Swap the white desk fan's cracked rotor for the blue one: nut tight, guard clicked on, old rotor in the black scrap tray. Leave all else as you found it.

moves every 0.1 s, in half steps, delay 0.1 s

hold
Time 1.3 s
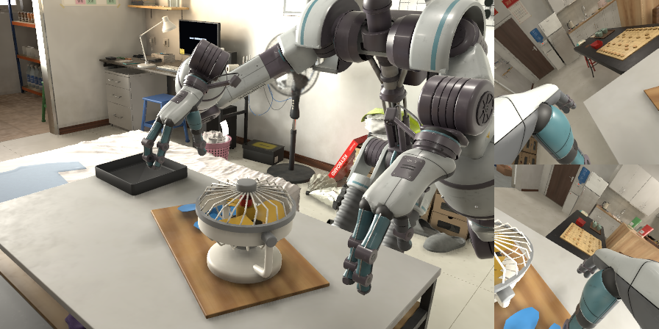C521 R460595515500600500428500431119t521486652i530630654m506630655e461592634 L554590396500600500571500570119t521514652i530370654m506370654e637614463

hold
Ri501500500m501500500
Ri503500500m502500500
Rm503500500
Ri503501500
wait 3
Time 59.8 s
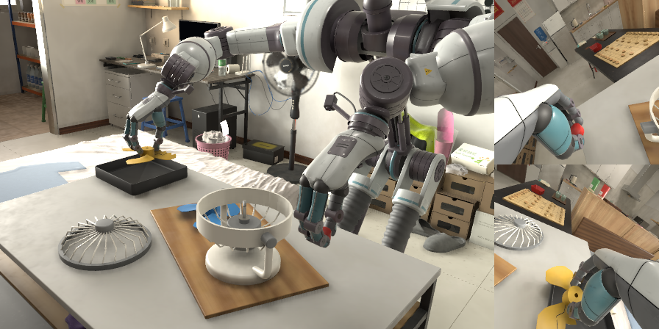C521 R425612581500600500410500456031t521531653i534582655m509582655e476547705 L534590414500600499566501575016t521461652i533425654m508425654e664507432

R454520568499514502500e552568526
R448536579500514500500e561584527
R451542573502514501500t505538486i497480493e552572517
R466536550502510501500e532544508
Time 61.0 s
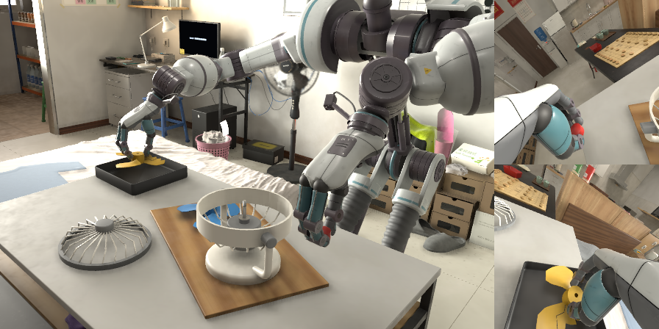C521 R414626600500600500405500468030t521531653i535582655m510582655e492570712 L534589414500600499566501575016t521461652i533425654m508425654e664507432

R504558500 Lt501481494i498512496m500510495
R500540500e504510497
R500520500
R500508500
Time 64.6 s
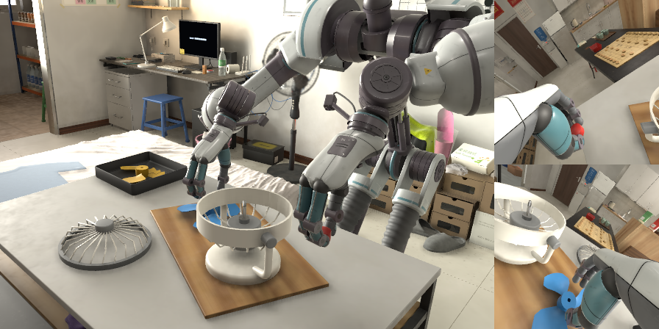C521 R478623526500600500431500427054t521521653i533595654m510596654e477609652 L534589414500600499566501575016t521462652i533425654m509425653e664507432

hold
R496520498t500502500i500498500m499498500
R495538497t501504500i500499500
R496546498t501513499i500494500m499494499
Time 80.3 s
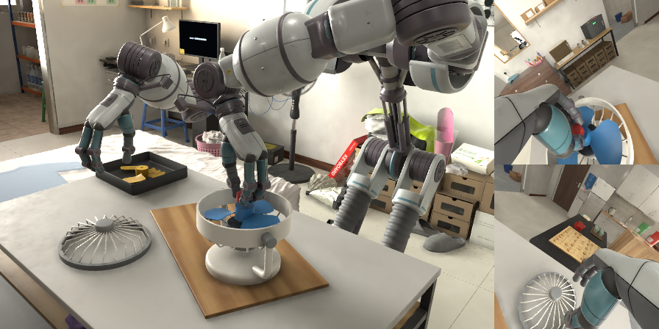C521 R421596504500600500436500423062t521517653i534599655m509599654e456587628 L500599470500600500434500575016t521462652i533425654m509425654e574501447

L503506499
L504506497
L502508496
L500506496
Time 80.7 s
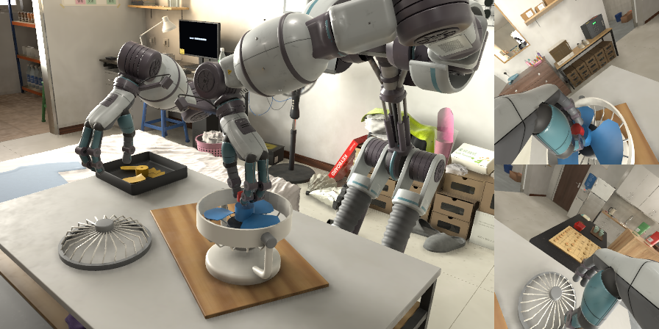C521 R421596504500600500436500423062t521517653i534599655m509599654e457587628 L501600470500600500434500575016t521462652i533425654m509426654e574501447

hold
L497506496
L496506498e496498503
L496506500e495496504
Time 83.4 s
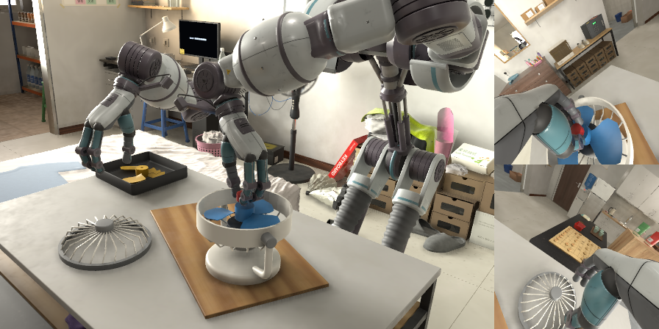C521 R421596504500600500436500423062t521517653i534599655m509599654e457586628 L500600471500600500434500575016t521462653i533425654m509425654e573501447

L499506493
L501506494
L504506497
L506506501
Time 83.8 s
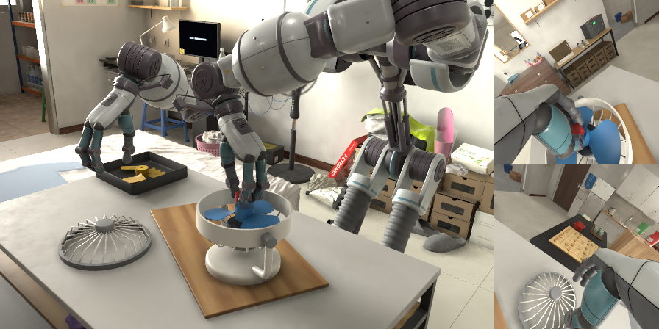C521 R421596504500600500436500423062t521517653i534599655m509599654e457586628 L500600470500600500434500575016t521462653i533425654m509426654e574501447

L504508502
hold
L502510501
hold
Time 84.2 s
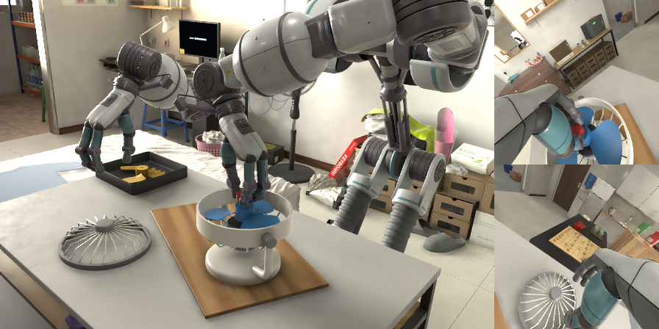C521 R421596504500600500436500423062t521517653i534599655m509599654e457586628 L500600470500600500434500575016t521462653i533425654m509426654e574501447

hold
L500502500
L503498499
L505498498
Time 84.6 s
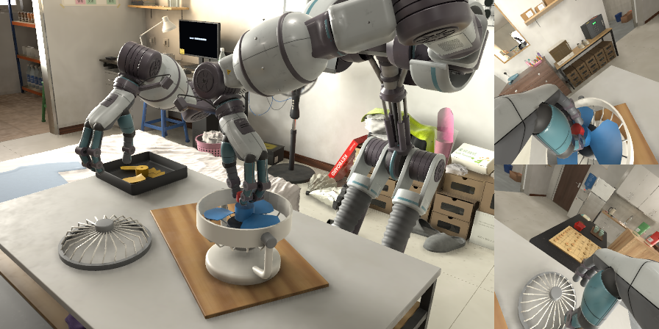C521 R421596504500600500436500423062t521517653i534599655m509599654e457586628 L500599470500600500434500575016t521462653i533425654m509425654e574501447

L507498499
L504500500
L502502501
L500508500
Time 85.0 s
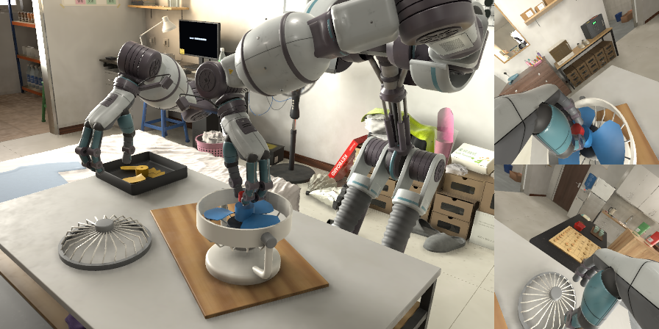C521 R421596504500600500436500423062t521517653i534599655m509599654e457586628 L501599470500600500434500575016t521462653i533425654m509425654e575501447

L498510499
L498512499
L500510500
L500508500
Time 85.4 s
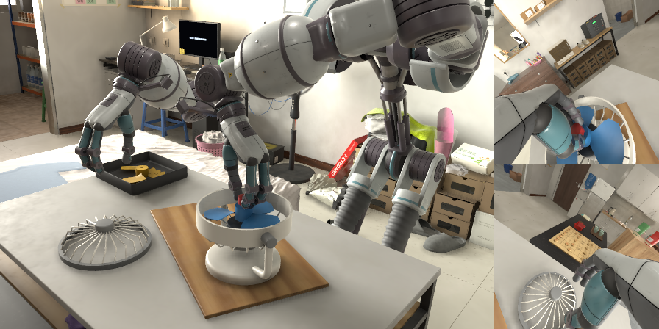C521 R421596504500600500436500423062t521517653i534599655m509599654e457586628 L501601470500600500434500575016t521462653i533425654m509425654e574502446

hold
hold
hold
L501504498502548501500e519480494
L501504498502596501500
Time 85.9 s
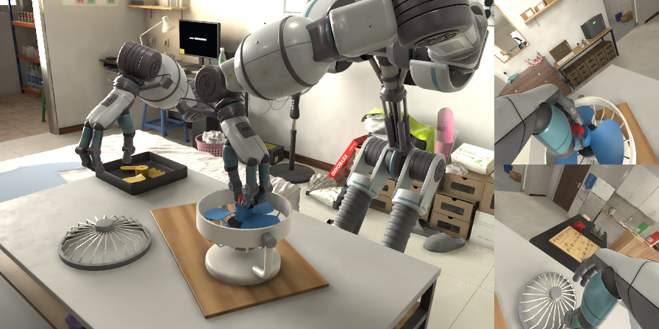C521 R421596504500600500436500423062t521517653i534599655m509599654e457586628 L501601470500600500435500576016t521462653i533425654m509425654e575501446

L501504498502624501500e571456475
L501504498500626500500
L499504497500626500500e606474460
L499506497502626501500e622486457
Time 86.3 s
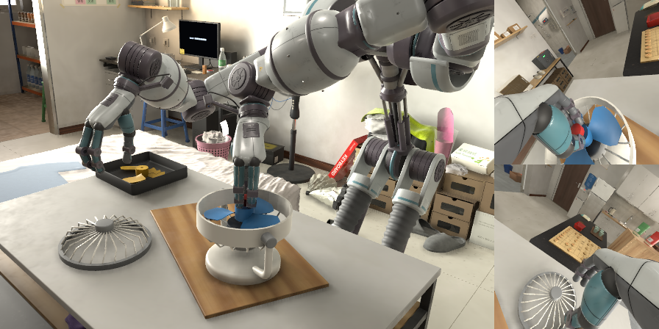C521 R421596504500600500436500423062t521517653i534599655m509599654e457586628 L501601470501600499514501599016t521462653i533425654m509426654e591494440

L501506498504624502500e626490462
L501506498504622502500t502478492i498510496m499507497
L501506498502610501500e599500477
L501506498502596501500e566484493
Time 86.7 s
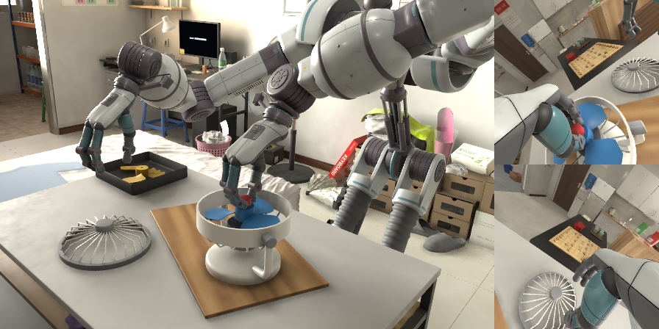C521 R421596504500600500436500423062t521517653i534599655m509599654e457587628 L501601470501600499584500555016t522462653i533425653m509426653e613492434

L499506497503584499500
L499504497504564500500
L499504497504540502500e494464515
L501506498502528501500
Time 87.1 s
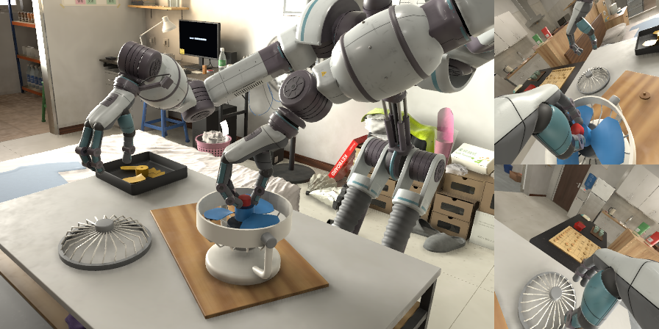C521 R421596504500600500436500423062t521517653i534599655m509599654e457587628 L501601470500600499600500505016t522462652i533425653m508426653e617484436

L499506497501524498500
L501506498501524498500e467454527
L499506497501524498500e466454529
L499504497501524498500e476474519
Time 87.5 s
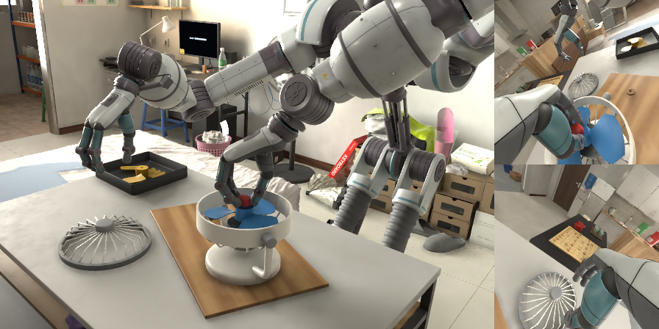C521 R421596504500600500436500423062t521517653i534599655m509599654e457586628 L501601470499600500599501488016t522462652i533425653m508426653e612476441

L499504497501524498500
L498506499501524498500
L498504499501524498500t500478493m501506498
L498504499501534498500
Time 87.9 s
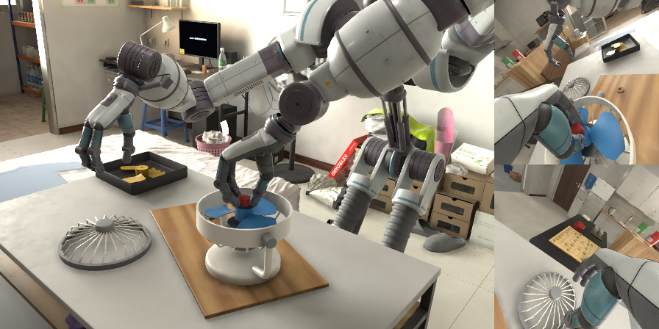C521 R421596504500600500436500423062t521517653i534599655m509599654e457587628 L501601470500600500596500471016t522462652i533425653m508426653e616484437

R498502499 L498504499500544500500
L500504500502550501500
L500504500503552499500e508592477
L499504502501556498500
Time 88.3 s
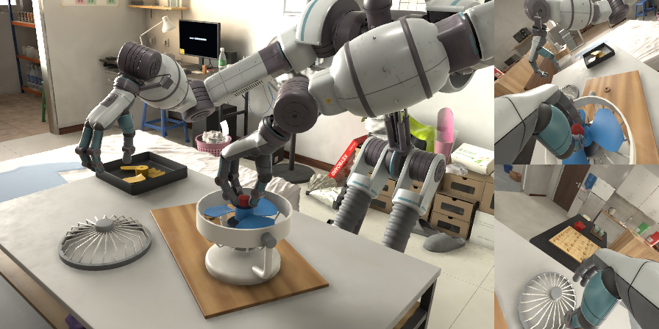C521 R421596504500600500436500423062t521517653i534599655m509599654e457587628 L501601470499600499583500444016t522462652i533425653m509426653e622505430

L497504501501570498500e470570493
L497504501501586498500
L499504502501600498500e416556508
L499504502499614497500e394538519
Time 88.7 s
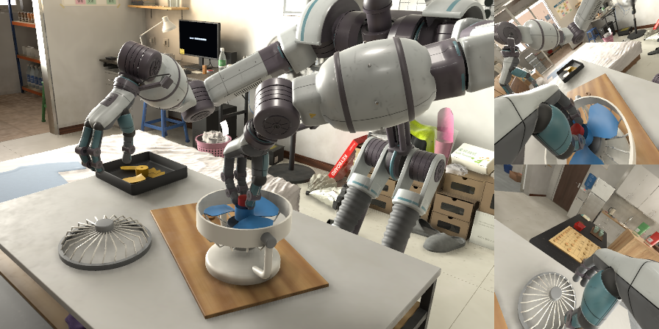C521 R421596504500600500436500423062t521517653i534599655m509599654e457587628 L501602470499600500544500410016t521462652i533425653m509426653e613518429

L498504504499624497500e376522530
L498504504499626497500e374512538
L498504504497626496500e377500545
L499504502497626496500e386480549
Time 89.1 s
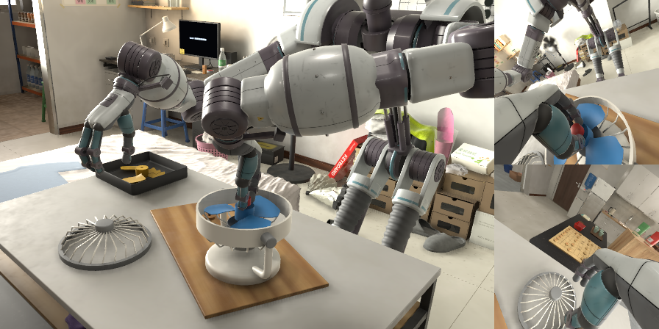C521 R421596504500600500436500423062t521517653i534599655m509599654e457586628 L501602470498600501472500404016t521462652i533425653m509426654e596521434

L501504503497628496500e401476548
L501504503496628498500e422474542
L501500503496604498500
L501496503496558498500
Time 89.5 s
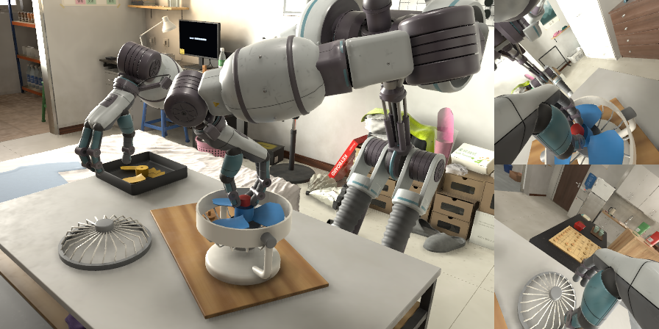C521 R421596504500600500436500423062t521517653i534599655m509599654e457587628 L501602470499600501405500470016t521462652i533425653m509426653e576516443

L501494503
hold
L500494500
hold
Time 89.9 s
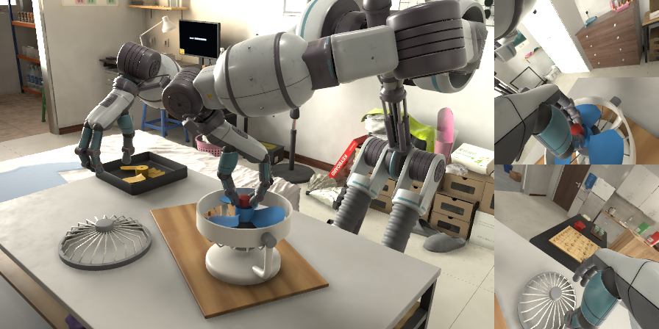C521 R421596504500600500436500423062t521517653i534599655m509599654e457587628 L501602470500600500401500485017t521462652i533425653m509425654e574516444

hold
L500492500t500488497i499506499m500504499
L500490500t500499500i500501500m500501500
Lt500501500i500499500m500499500
